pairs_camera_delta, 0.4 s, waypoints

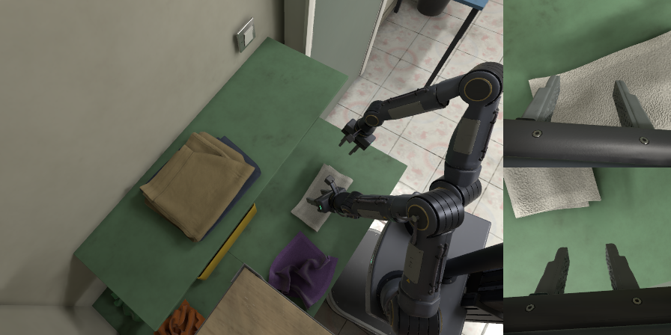R 373 -78 1286, -19 45 87, -71 -68 20, 40. L 247 110 1252, -36 -4 93, 85 -43 31, 58. Base. Camera 2070, -10 -39 -91

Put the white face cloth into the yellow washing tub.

R: position x=+9 y=-11 z=-11 rotation rx=-0.1 ry=-1.0 rz=+1.6 | L: position x=+36 y=-8 z=+20 rotation rx=+13.0 ry=-4.9 rz=-18.1 | base forward=+0 left=+0 turn_left=+0.0
